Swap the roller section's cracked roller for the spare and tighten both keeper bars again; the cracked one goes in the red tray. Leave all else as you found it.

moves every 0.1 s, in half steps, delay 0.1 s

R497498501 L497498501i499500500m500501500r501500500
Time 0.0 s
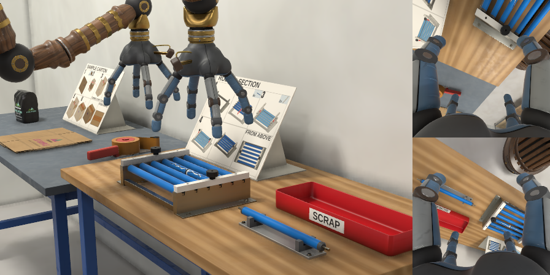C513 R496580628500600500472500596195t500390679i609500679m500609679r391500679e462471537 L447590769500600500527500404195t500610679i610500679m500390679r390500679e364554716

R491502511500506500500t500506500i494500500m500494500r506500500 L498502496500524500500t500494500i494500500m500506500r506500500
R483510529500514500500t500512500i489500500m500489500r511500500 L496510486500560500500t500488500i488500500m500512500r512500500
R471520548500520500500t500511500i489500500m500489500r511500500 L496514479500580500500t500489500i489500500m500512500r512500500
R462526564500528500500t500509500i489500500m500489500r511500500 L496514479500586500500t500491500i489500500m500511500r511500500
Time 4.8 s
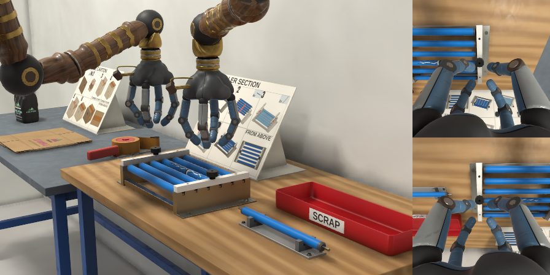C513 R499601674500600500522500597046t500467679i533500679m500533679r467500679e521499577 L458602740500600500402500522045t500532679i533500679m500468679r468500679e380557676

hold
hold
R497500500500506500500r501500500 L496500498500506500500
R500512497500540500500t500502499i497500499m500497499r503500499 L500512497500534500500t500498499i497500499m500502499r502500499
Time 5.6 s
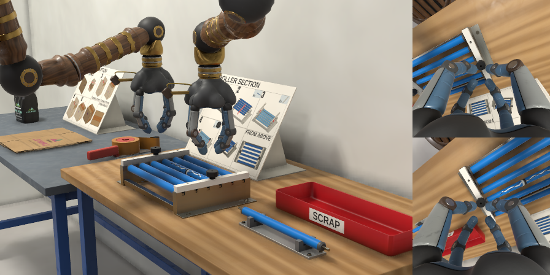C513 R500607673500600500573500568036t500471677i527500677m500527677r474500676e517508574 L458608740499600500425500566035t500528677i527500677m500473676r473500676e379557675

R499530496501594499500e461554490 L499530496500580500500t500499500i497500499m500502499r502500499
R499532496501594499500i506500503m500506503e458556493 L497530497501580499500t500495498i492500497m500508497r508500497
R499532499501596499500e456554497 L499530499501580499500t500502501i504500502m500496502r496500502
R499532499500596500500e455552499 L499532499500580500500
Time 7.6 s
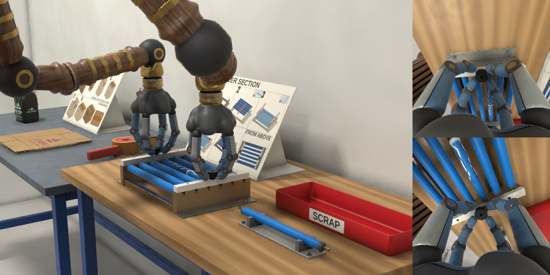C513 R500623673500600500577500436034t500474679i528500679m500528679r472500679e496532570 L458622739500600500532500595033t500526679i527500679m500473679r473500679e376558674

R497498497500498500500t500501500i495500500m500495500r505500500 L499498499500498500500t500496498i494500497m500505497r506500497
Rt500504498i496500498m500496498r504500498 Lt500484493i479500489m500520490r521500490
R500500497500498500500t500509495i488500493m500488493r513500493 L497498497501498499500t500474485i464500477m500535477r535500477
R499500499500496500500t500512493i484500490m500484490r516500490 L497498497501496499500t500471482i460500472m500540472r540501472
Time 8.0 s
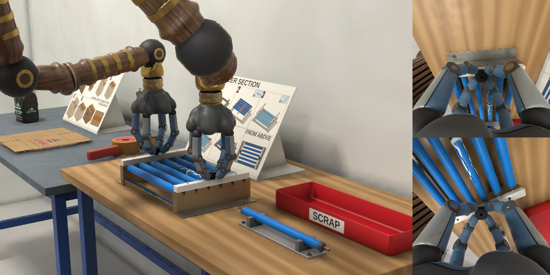C513 R500623673500600500578500438027t500477679i524500679m500524679r477500680e496532570 L458623739500600500531500595027t500523678i523500678m500477678r477500678e377558674

R499498499500486500500 L499496496500486500500t500472482r539500472
R500496497500474500500t500513493i483500490m500483490r518500489 L500496497500474500500m501538473
R500496497501454499500t500514492i481499489m500481489r520500488e524476508 L500496497500454500500t500473482i463501474m502537474
R500496497501434499500t500515492i479499488m500479488r522500487 L500496497500434500500i464502474r538498473
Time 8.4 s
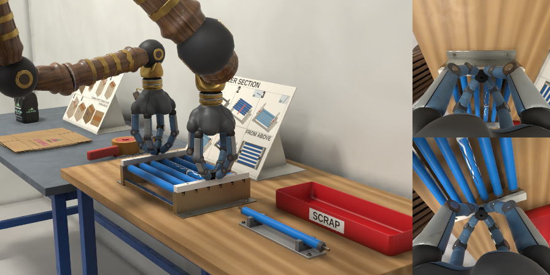C513 R500623673500600500585500447024t500479678i522501677m500522678r478500678e498531571 L458623739500600500520500598023t500522678i521499677m498479677r478501677e376558674

R500496497500420500500t500517490i478499486m501477486r524500485 L500496497500420500500
R500494497500412500500t500520488i473499483m501472482r528500482e536460518 L500496497500410500500
R500494497500408500500t500522486i470499480m501469479r531500479 L499496499500408500500
R500494497500408500500t500523486i469499479m501468479r532500478e535456519 L499496499500408500500
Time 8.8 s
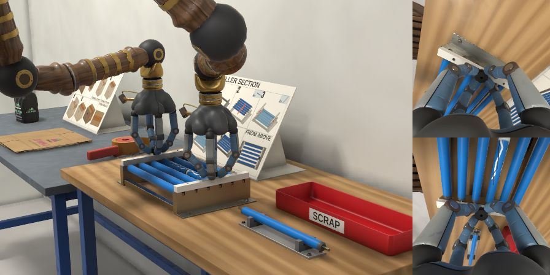C513 R500623673500600500600500503023t500479678i522501677m500522677r479500677e505524572 L458623739500600500461500592023t500522677i521499677m499479677r478501677e377558673

R499494499500408500500 L499496499500406500500
R499494499500408500500r532500478e528458523 L499496499500406500500
R500494497500408500500m501468478 L499496499499406499500
R499494499500408500500e523460525 L499496499499406499500i464503474m503537474
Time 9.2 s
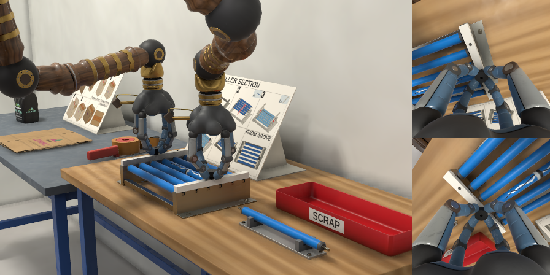C513 R500623673500600500573500568023t500479677i521501677m500522677r479500677e511515576 L458623739500600501410500544023t500522677i521499677m499479677r478501677e377558673

R499494499500408500500 L499496499500408500500
R499494499500408500500e518462525 L499496499500408500500
R499494499500408500500 L499496499500408500500
R499494499500408500500e513464526 L499496499499406499500
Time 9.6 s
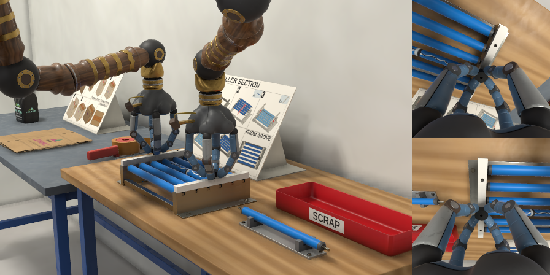C513 R500623673500600500511500599023t500479677i521501677m500522677r479500677e516506580 L458623739500600500404500473023t500522677i521499677m499479677r478501677e377558672

R499494499500408500500 L499496499499406499500i464503474m503537474r539498472
R499494499500408500500e511466526 L497496497500408500500
R499494499500408500500 L497496497500408500500
R499494499500408500500i469498479 L497496497500406500500
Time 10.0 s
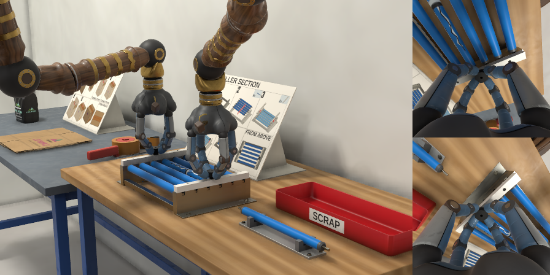C513 R500623673500600500443500582023t500479677i521501677m500522677r479500677e519499585 L458623739500600500446500416023t500521677i521499677m499478677r478500677e378558672

R497494497500406500500e508470526 L497496497499406499500
R497494497500408500500 L497496497499408499500
R497494497500408500500 L497496497500408500500
R497494497500408500500e501474524 L497496497500406500500
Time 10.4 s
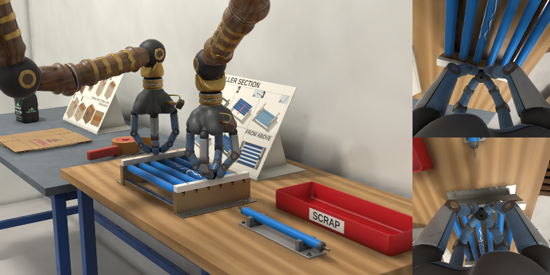C513 R500623673500600500403500524023t500479678i521500677m500522677r479500677e521492590 L458623739500600500515500401023t500522677i521500677m500478677r478500677e378558672

R497494497500408500500 L497496497500406500500
R497494497500408500500e501476521 L497496497500408500500
R497494497500408500500 L497496497500408500500
R497494497500408500500e499480520 L497496497500406500500
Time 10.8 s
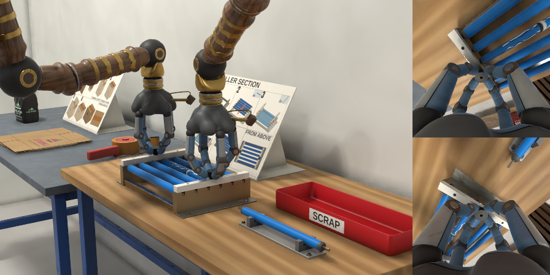C513 R500623673500600500411500454023t500479678i521500677m500522677r479500677e521487594 L458623740500600500577500436023t500522677i521500677m500479677r478500677e379558671

R497494497500408500500 L499496496501406499500
R497494497500406500500t500523485i470498480m501469479r532501478e498482518 L499496496501408499500
R497494497500408500500 L499496496500408500500
R497494497500426500500 L499496496500426500500
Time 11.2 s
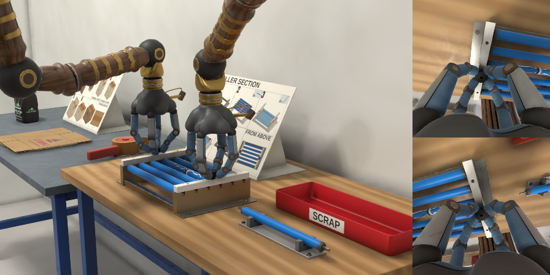C513 R500623673500600500464500407023t500479678i521500677m500522677r479500677e521482598 L458623740500600500600500503023t500522677i521500677m500479677r478500677e379558670

R499494496500462500500t500524485i469498479m501468478 L499496496500462500500t499473483i463504474r538498473
hold
hold
Rt500519488i474498484m501473483r527500483 Lt499478487i470503481m502530481r531498480
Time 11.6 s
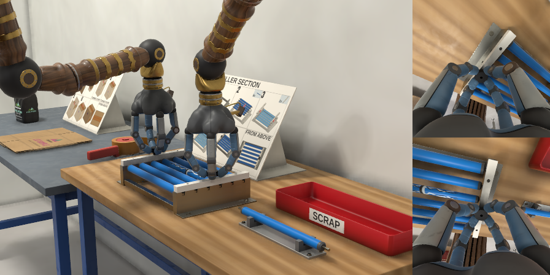C513 R500623673500600500498500400023t500479677i521500677m500522677r479500677e521481599 L458622740500600500593500537023t500522678i521500677m500479677r478500677e379558670

R499494496500502500500t500508496i490499495m500489495r511500495e498496507 L499496496500504500500t500491496i488501494m501512494r513499494
Rt500499500i501500500m500501500r499500500 Lt500501500i501500500m500499500r499500500
R499494499500502500500t500499500
R500496497500504500500t500499499i501500499m500502499r499500499 L499498496500502500500t500501499i501500499m500499499r499500499
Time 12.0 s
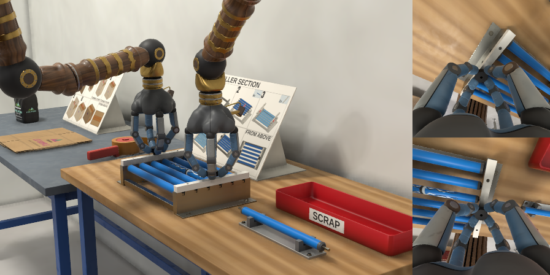C513 R500623673500600500497500400025t500478678i523500678m500522678r478500678e521480600 L458622739500600500593500536026t500523678i523500678m500478678r477500678e379558670

R500496497500510500500t500499499i501500499m500502499r499500499e499512493 L500498497500510500500t500501499i501500499m500498499r498500499
R497498497500540500500t500495500i505500500m500505500r495500500e500550459 L499498499500542500500t500505500i504500500m500495500r495500500
R497498497500574500500t500488501i512500501m500511501r487500501e496576440 L499498499500576500500t500512500i512500500m500488501r489500501
R499500496500592500500m500510501e489584439 L499498496500590500500t500510501i511500501
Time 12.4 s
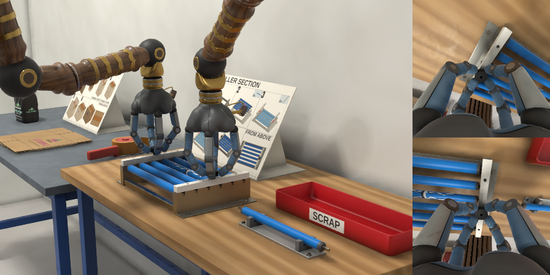C513 R500622673500600500482500402031t500475678i525500677m500526677r475500677e521484596 L458622739500600500598500521031t500526678i525500678m500475677r475500677e379558670

R502500496501594499500m500507501r492500501 L499496499501592499500r493500501
R499500496501594499500i503500501 L499498499501594499500m500497501r496500501
R497498500499594499500 L499498499500594500500
R497500500499592499500 L497498500500592500500
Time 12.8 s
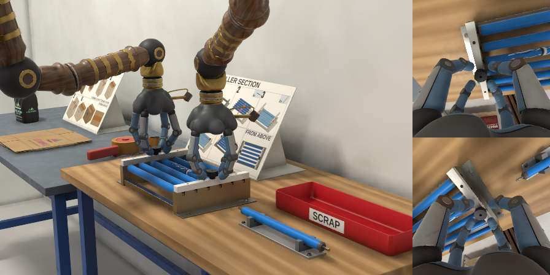C513 R500622673500600501422500438051t500464679i536500678m500535678r464500679e520498585 L458622739500600500588500452052t500536679i536500678m500464678r465500678e379558671

R499500499500592500500 L500498500500592500500
R497500497501592499500m500501500e484534483 L499498499500592500500
R500500497501592499500 L499498499500592500500
R499498499500594500500 L497498497500594500500
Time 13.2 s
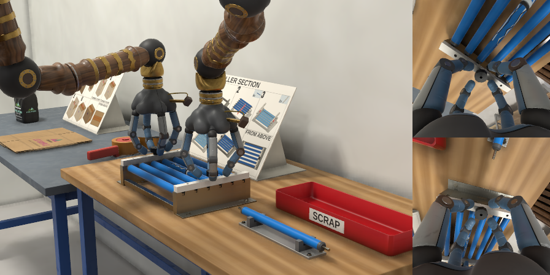C513 R500622673500600500401500514052t500464679i536500679m500536678r464500679e515508579 L458622739500600500526500403052t500536679i536500678m500464679r464500679e378558671

R497498497500594500500e479536487 L500498497500594500500
R499498499500592500500 L499498499500592500500
R499500499500592500500 L499498499500592500500
R497500497500592500500e473540489 L499498499501592499500
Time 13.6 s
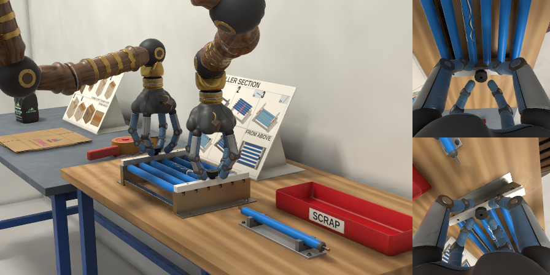C513 R500622673500600500429500570052t500464679i536500679m500536678r464500679e512514576 L458622739500600500463500407052t500536679i536500678m500464679r464500679e378558672

R497498497500592497500 L499498499501592499500
R499498499500594497500 L499498499500592500500
R497500500500594500500e466536493 L499498499501594501500
R499500499500592500500 L499498499501594501500
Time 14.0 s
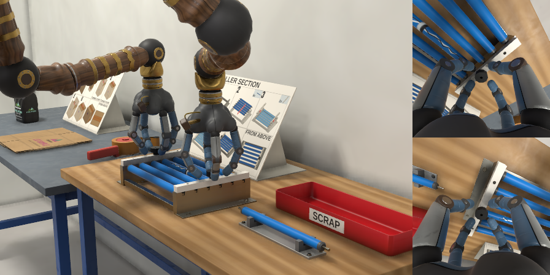C513 R500622673500600500494500600052t500464679i536500679m500536678r464500679e505524572 L458622739501600500411500454052t500536679i536500678m500464679r464500679e378558672

R499498499501592499500 L499500499500592500500
R499498499501592499500e461536496 L499498499500592500500
R499498499500592500500 L499498499500592500500
R499500499500594500500e462532503 L500498497500592500500
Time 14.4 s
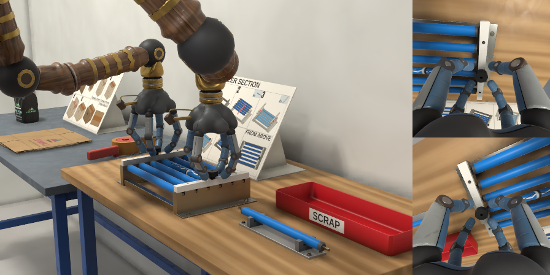C513 R500622673500600500561500579052t500464679i536500679m500536678r464500679e496532570 L458622739500600500403500525052t500536679i536500678m500464679r464500679e378558673

R497500497500594497500 L499498499500592500500
R499498499500592497500 L499498499501594499500
R497498500500592500500e459526509 L497498497501594499500
R497500497500592500500 L497498497500592500500
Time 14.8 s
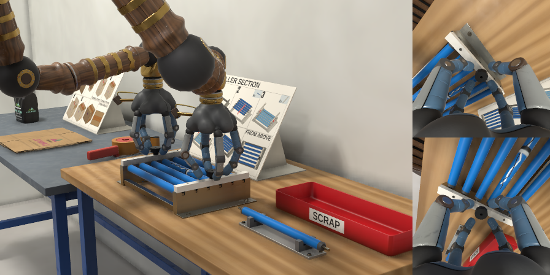C513 R500622673499600500600501509052t500464679i536500679m500536678r464500679e484541570 L458622739500600500452500588052t500536679i536500678m500464679r464500679e377558673

R500500497500592497500e462522509 L500498497500592500500
R499500499500592497500 L499498499501592499500
R499498499501580499500 L499498499501580499500
R496498498500544500500 L500498497500546500500
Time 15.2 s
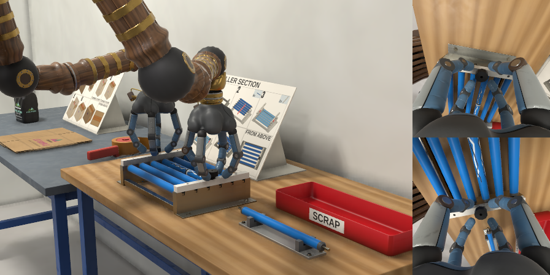C513 R500622673500600500582500442052t500464679i536500679m500536678r464500679e475547571 L458622739501600500520500598052t500536679i536500678m500464679r464500679e377558674

R497498497499512499500 L499498499
hold
R500498497501500499500
R499498499
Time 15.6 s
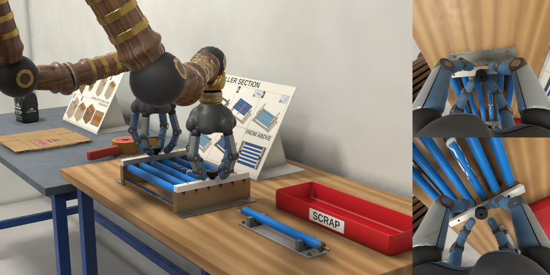C513 R500622673500600500574500433052t500464679i536500679m500536678r464500679e474547572 L458622739500600499533500595052t500536679i536500678m500464679r464500679e377558674

Rt500503500i496500500m500497500r503500500 Lt500496500i497500500m500504500r504500500
R499500499500498500500t500509500i490500500m500491500r509500500e513492505 Lt500491500i491500500m500509500r510500500
Rt500512500i488500500m500489500r512500500 L500498497500498500500t500488500i489500500m500512500r512500500
R500498497500498500500t500511500i489500500m500489500r512500500 Lt500490500i488500500m500511500r511500500
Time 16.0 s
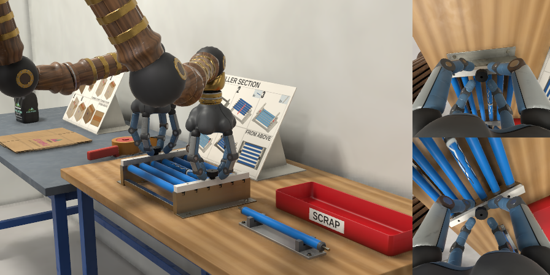C513 R500622673500600500574500433042t500470679i531500679m500532679r469500679e475546572 L458622739500600499532500595041t500530679i531500679m500469679r469500679e377558674

Rt500502499i495500498m500496499r504500498 L499498499501498501500t500497499i496500498m500505498r505500498
R497498497500498500500t500505497i490500495m500491496r509500495 Lt500495497i493500496m500508496r508500496
R499498499500486500500t500509495i487500493m500488493r512500493 L497498497501486499500t500492495i490500494m500511493r512500493
R499498499500450500500t500508496m500490495r511500495 L497498497501450499500m500510495r511500494
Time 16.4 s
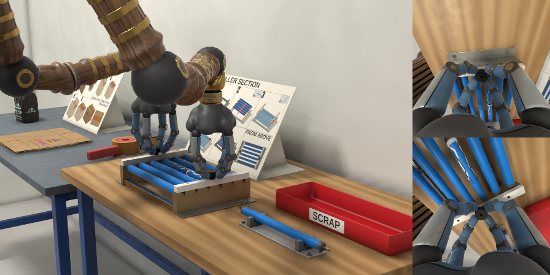C513 R500622673500600500575500434028t500476678i523500678m500524678r476500677e475546572 L458622739500600500531500595029t500525678i525500678m500476678r476500678e377558674

R497496497500420500500t500505498i491500496m500493497r508500497e538480497 L497496497500420500500
R500496497500408500500i491499496r509500496 L499496499500410500500t500492496i490500495m500510495r512500494
R500496497500406500500t500506497i489499494m501490495r511500495e548470499 L499496499500408500500
R499496499501408501500t500508496i487499494m501489495r512500494 L497496497500406500500m500511495
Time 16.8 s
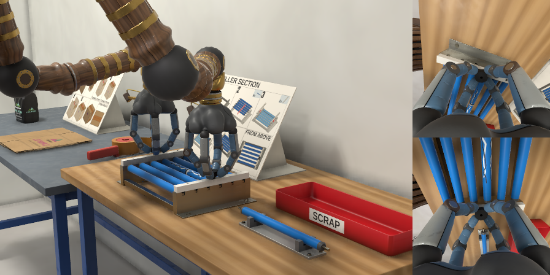C513 R500623673501600500599499490025t500477678i522500678m500522677r477500677e484542570 L458622739500600500471500596027t500523678i523500677m500477677r477500678e377558673

R500496497500408503500e548466501 L497496497500406500500
R500496497500406500500 L497496497500406500500
R499496499500406500500e549462506 L497496497500406500500
R499496499499408501500i487500493r512501494 L497496497499408499500
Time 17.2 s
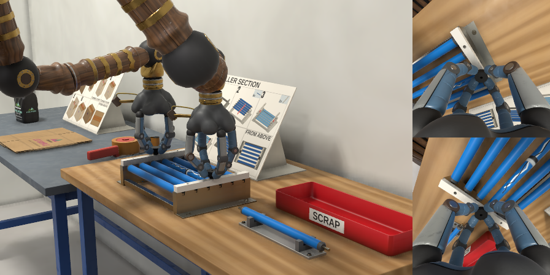C513 R500623673501600500586499551025t500478678i522500678m500522677r478500677e491537570 L458622739500600500419500559027t500523678i523499677m499477678r477500678e377558673

R500496497499408501500e545458513 L497496497499408499500i491502496m501511494
R499496496500406500500 L499496496500406500500
R499498499500406500500 L499496496500406500500
R499498499499408501500e539456518 L499496496500408500500
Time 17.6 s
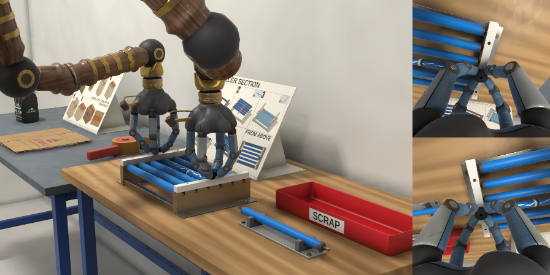C513 R500622673501600500531500595025t500478677i522500678m500522677r478500677e501528571 L458622739500600500400500491027t500523678i523500677m500477677r477500678e378558672

R500496497499408501500 L497496497500408500500
R500496497500406500500 L499496496500408500500
R499496499500406500500e529458519 L499496496499406499500
R499496499500408500500 L499496496499406499500
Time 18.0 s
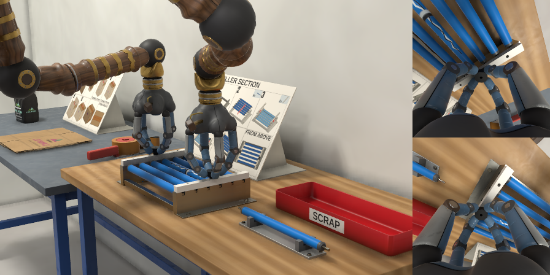C513 R500622673501600500460500592024t500478677i522500678m500522677r478500677e508519574 L458622739500600501431500427027t500523678i523500677m500477677r477500678e378558672

R499496499499408501500 L499496496500408500500
R499496499499406501500e523458525 L499496496500408500500
R499496499500406500500 L499496496500408500500
R499496499500408500500 L499496496500408500500
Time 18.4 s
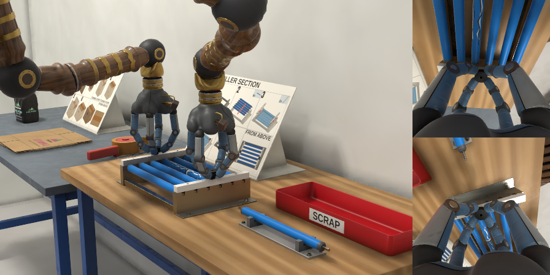C513 R500622673500600500409501542024t500478677i522500678m500522677r478500677e514510578 L458622739500600500497500400027t500523678i524500677m500477677r477500678e378558671

R499496499500408500500e515462524 L500496497499406499500
R499496499500406500500 L500496497499406499500i490501495m499511494r511502494
R499496499500406500500 L500496497500408500500
R499496499500408500500e511468523 L499496496500408500500
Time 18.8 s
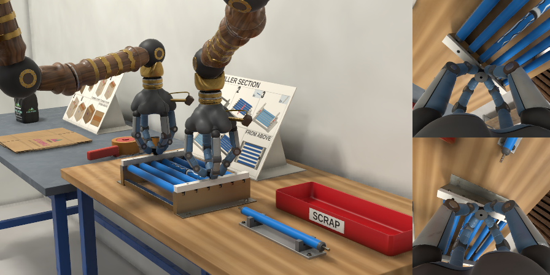C513 R500622673501600500404501472024t500478677i522500678m500522677r478501677e518502583 L458622739500600500564500423027t500523678i524500677m500477677r477500678e379558671

R499496499500408500500 L499496496500406500500
R499496499500406500500 L500496497500406500500
R499496499500406500500e505470526 L500496497500408500500
R499496499500408500500 L500496497500408500500
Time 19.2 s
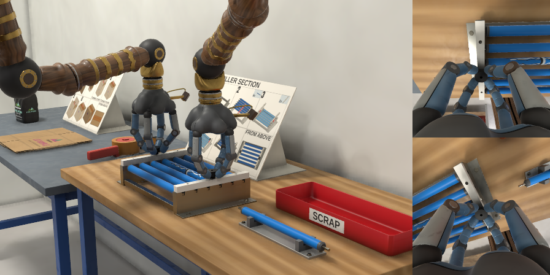C513 R500622673501600500447500415024t500478677i522500678m500522677r478501677e520495587 L458622739500600500599500485027t500523678i524500677m500477677r477501678e379558670

R499496499500426500500 L499496499500426500500
R499496499500462500500 L499496499500462500500
hold
Rt500506497i489498494m500492495r510500495
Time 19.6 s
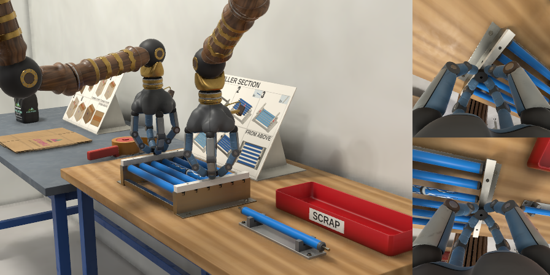C513 R500622673501600500497500400024t500478677i522500678m500522677r478501677e521491591 L458622739500600500593500536026t500523678i524500677m500477677r477501678e380558670

Rt500504499i491498496m500494497r508500497
hold
Rt500504498r508500496
L500494497
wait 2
Rt500502499i495499497m500496498r505500498 Lt500495498i495501498m500506498r506500497
R497498497t500501500i499500500m500499500r501500500 L499494499500502500500t500499500i499500500m500501500r501500500
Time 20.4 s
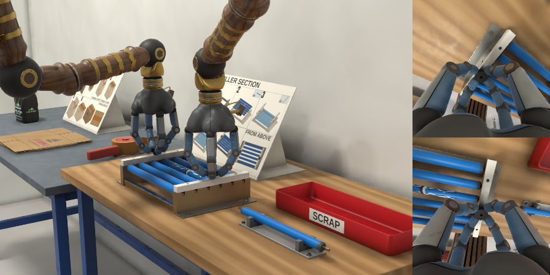C513 R500622673501600500497500400025t500478678i522500678m500523677r478501678e521491591 L458622739500600500593500536027t500523678i524500677m500477677r477501678e380558670

R497498497500502500500t500499500i501500500m500501500r499500500 Lt500501500i501500500m500499500r499500500
R499498499500510500500t500498500i501500500m500502500r498500500 L497494497500508500500t500502500i502500500m500499500r499500500
R500500497500542500500t500498500i502500500m500502500r498500500e497512497 L497496497500542500500t500502499i502500499m500498499r498500499
R499500496500576500500t500497500i503500500m500503500r497500500 L499498499500576500500t500503499i503500499m500498499r497500499
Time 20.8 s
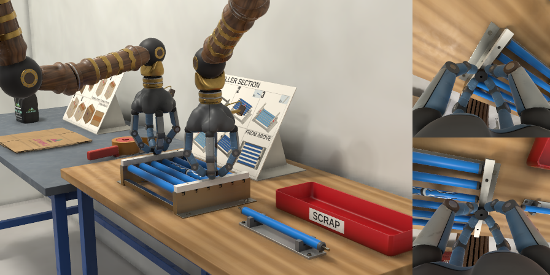C513 R500622673500600500489500401029t500476678i524500679m501525678r476501678e521491591 L458622739500600500596500529030t500525678i526500678m500475678r475501678e380558670

R497498497500590500500t500492500i509500500m500508500r492500500 L499500499500590500500t500507500i506500500m500493500r493500500
R499498499500594500500r492499500e491528484 L497498497500594500500i506500501m500493501r493500501
R499500496500594500500t500494501m499506501 L497498497500594500500t500505501i505500501m500494501r494499501
R499498499501592499500r497499501 L499498499500592500500i503500501m500496501
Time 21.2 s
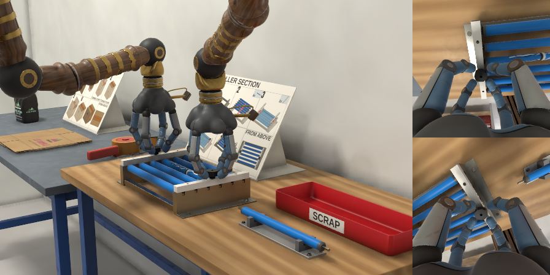C513 R500622673500600500422500438045t500468678i532500678m500532678r468500678e519498585 L458622739500600500588500452044t500532678i531500678m500469678r468501678e379558671

R497500497501592499500e488534481 L499500499500592500500
R500498497500594500500r499500501 L499498499500594500500
R499498499500594500500i501500500 L499498499500594500500i501500501
R499500499500592500500e482534487 L499498499500592500500
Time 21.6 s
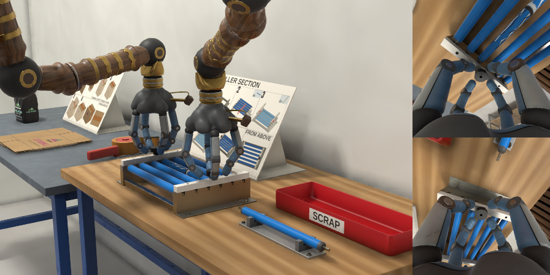C513 R500622673500600500400500497047t500466679i533500679m500533679r466500679e517504581 L458622739500600500542500409047t500533678i533500678m500467678r467500678e379558671

R497500500500592500500 L499498499500592500500
R499498499500592500500 L499498499500592500500
R497500497501594499500m500501500e478538485 L499498499500592500500
R497500497500594497500 L499498499500594500500
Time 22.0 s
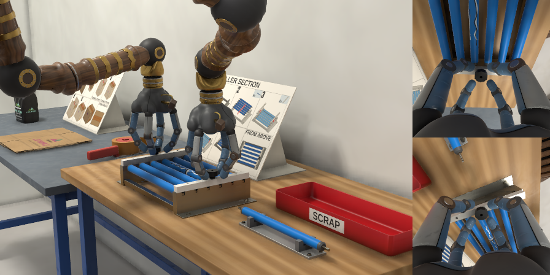C513 R500622673500600500429500571047t500466679i534500679m500533679r466500679e512514576 L458622739500600500464500407047t500533679i534500679m500467678r467500678e379558672

R499498499500592500500 L499498499500594500500
R499498499500592500500e471538489 L499498499500592500500
R499500499500592500500 L500498497500592500500
R499500499500592500500 L500498497500592500500
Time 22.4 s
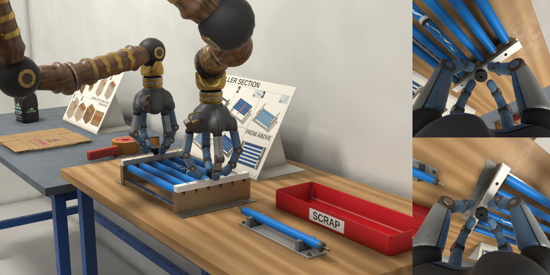C513 R500622673500600500493500600048t500466679i534500679m500534679r466500679e505523573 L458622739500600500411500455047t500533679i534500679m500467678r467500678e378558672

R497498497501594499500e466538493 L499498499500592500500
R499498499500594497500 L499498499500594500500
R499498499499592499500 L499498499500594500500
R497500497500592500500e462534500 L499500499500592500500
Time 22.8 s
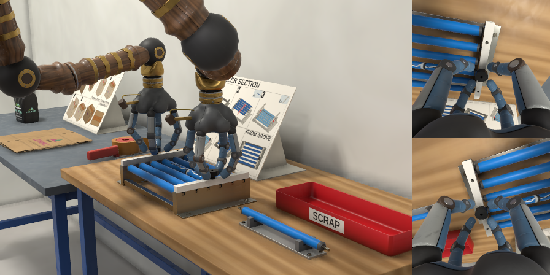C513 R500622673500600500554500584048t500466679i534500679m500534679r466500679e499530571 L458622739500600500401500516047t500533679i534500679m500467678r467500678e378558672

R499500499501592499500 L499500499501592499500
R499500499500592497500 L499498499501592499500
R496500498499592499500e459530506 L497498497500592500500
R497498500501594499500 L497498497500594500500
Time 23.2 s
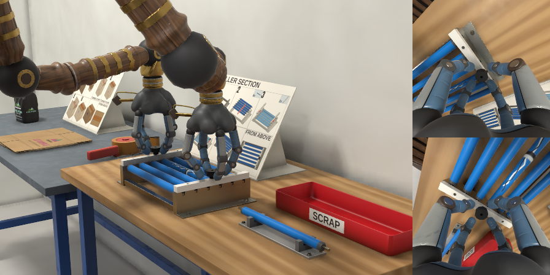C513 R500622673500600500596500527048t500466679i534500679m500534679r466500679e489538570 L459622739500600500437501577047t500533679i534500679m500467678r467500678e377558673

R500498500501594499500e462524506 L499498499500594500500
R497500497500592500500 L500498497501592499500
R500498497499592499500 L499498499501592499500
R497498497500580497500e469516510 L499498499501580501500
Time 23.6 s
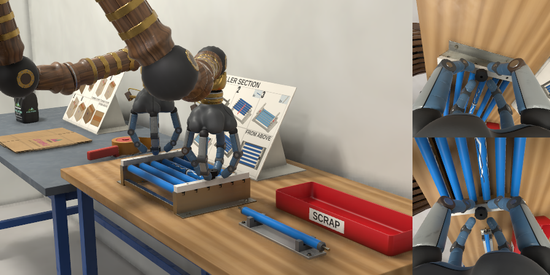C513 R500622673499600500586501448048t500466679i534500679m500534679r466500679e477545571 L458622739500600500513500599047t500533679i534500679m500467678r467500678e377558673

R497500497500544497500 L499498499501544501500
R499500499501512499500 L499498499500512500500
hold
hold
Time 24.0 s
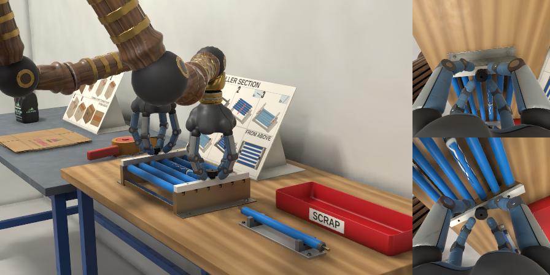C513 R500622673500600500574500432048t500466679i534500679m500534679r466500679e475546571 L458622739500600500532500595047t500533679i534500679m500467678r467500678e377558674

L497498497501500499500
Rt500502500m500499500r502500500 Li499500500
Rt500508500i494500500m500494500r507500500 Lt500494501i493500500m500506501r506500501
Rt500511500i489500500m500488500r512500500 L500498497500498500500t500489501i488500500m500511501r511500501
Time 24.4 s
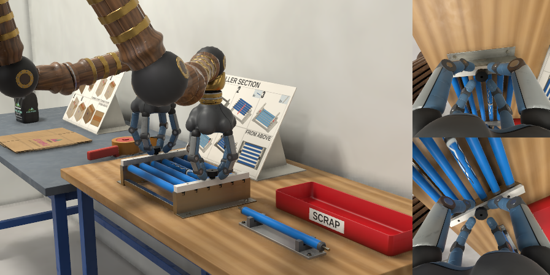C513 R500622673500600500574500433046t500468679i534500679m500534679r467500679e475547571 L458622739500600500532500595047t500533679i533500679m500467678r467500678e377558673

R500498497500498500500t500506499i489500500r506500499 Lt500494500i495500500m500506500r505500500
Rt500505500i495500500m500495500r506500500 L499498499500498500500t500495498i492500497m500508497r507500497
R499498499500498500500t500502499i499500499m500499499r502500499 Lt500492495i488500494m500511494r511500494
R499498499500496500500t500505498i496500497m500495497r507500497 L499498499500496500500t500489495i484500493m500515493r515500493
